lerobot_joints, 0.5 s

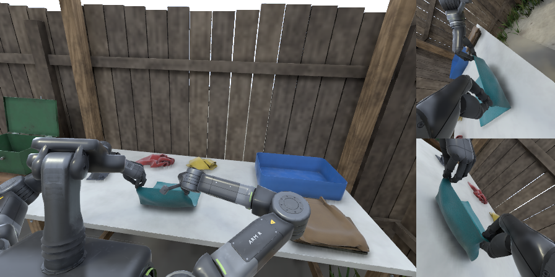R joints 122 50 -97 123 56 -59 54, 545 -117 124, 34 0 -94, 82 49 29, 0, tips 14 40 124, 22 50 126, 3 48 126, -13 47 122, -28 49 109. L joints 99 44 -65 102 97 -70 -38, 547 107 125, 34 -1 -94, -2 100 -1, 0, tips 10 -44 122, 21 -43 123, 6 -55 128, -12 -47 121, -27 -49 110. Torso joints 143. Base. Camera -146 -290 641, 93 11 -35, 13 -99 4
{"right_j1.pos": 121.9, "right_j2.pos": 50.4, "right_j3.pos": -97.2, "right_j4.pos": 123.4, "right_j5.pos": 56.0, "right_j6.pos": -58.9, "right_j7.pos": 53.5, "right_grip.pos": 0, "right_thumb_x.pos": 14.1, "right_thumb_y.pos": 39.5, "right_thumb_z.pos": 124.1, "right_index_x.pos": 21.8, "right_index_y.pos": 50.3, "right_index_z.pos": 125.7, "right_middle_x.pos": 2.5, "right_middle_y.pos": 47.8, "right_middle_z.pos": 125.6, "right_ring_x.pos": -12.5, "right_ring_y.pos": 47.3, "right_ring_z.pos": 121.8, "right_little_x.pos": -27.6, "right_little_y.pos": 48.9, "right_little_z.pos": 109.0, "left_j1.pos": 99.1, "left_j2.pos": 44.3, "left_j3.pos": -65.3, "left_j4.pos": 102.1, "left_j5.pos": 96.7, "left_j6.pos": -70.1, "left_j7.pos": -37.5, "left_grip.pos": 0, "left_thumb_x.pos": 10.2, "left_thumb_y.pos": -44.3, "left_thumb_z.pos": 122.2, "left_index_x.pos": 21.3, "left_index_y.pos": -43.2, "left_index_z.pos": 123.1, "left_middle_x.pos": 5.9, "left_middle_y.pos": -55.4, "left_middle_z.pos": 128.1, "left_ring_x.pos": -12.3, "left_ring_y.pos": -47.0, "left_ring_z.pos": 121.4, "left_little_x.pos": -27.2, "left_little_y.pos": -49.0, "left_little_z.pos": 109.5, "t1.pos": 143.0, "forward.pos": 0.0, "left.pos": 0.0, "turn_left.pos": 0.0}

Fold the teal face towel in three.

{"right_j1.pos": 119.2, "right_j2.pos": 52.6, "right_j3.pos": -98.2, "right_j4.pos": 128.9, "right_j5.pos": 58.4, "right_j6.pos": -59.8, "right_j7.pos": 54.3, "right_grip.pos": 0, "right_thumb_x.pos": 19.9, "right_thumb_y.pos": 73.8, "right_thumb_z.pos": 105.0, "right_index_x.pos": 18.1, "right_index_y.pos": 28.1, "right_index_z.pos": 114.6, "right_middle_x.pos": 5.0, "right_middle_y.pos": 37.3, "right_middle_z.pos": 119.8, "right_ring_x.pos": -12.5, "right_ring_y.pos": 47.3, "right_ring_z.pos": 121.8, "right_little_x.pos": -27.5, "right_little_y.pos": 49.7, "right_little_z.pos": 109.0, "left_j1.pos": 95.2, "left_j2.pos": 47.5, "left_j3.pos": -67.0, "left_j4.pos": 108.6, "left_j5.pos": 98.4, "left_j6.pos": -69.2, "left_j7.pos": -33.0, "left_grip.pos": 0, "left_thumb_x.pos": 18.2, "left_thumb_y.pos": -66.7, "left_thumb_z.pos": 111.3, "left_index_x.pos": 18.5, "left_index_y.pos": -31.4, "left_index_z.pos": 116.6, "left_middle_x.pos": 4.9, "left_middle_y.pos": -40.6, "left_middle_z.pos": 120.6, "left_ring_x.pos": -12.3, "left_ring_y.pos": -46.9, "left_ring_z.pos": 121.4, "left_little_x.pos": -27.1, "left_little_y.pos": -48.9, "left_little_z.pos": 109.5, "t1.pos": 145.1, "forward.pos": 0.1, "left.pos": 0.2, "turn_left.pos": 0.0}
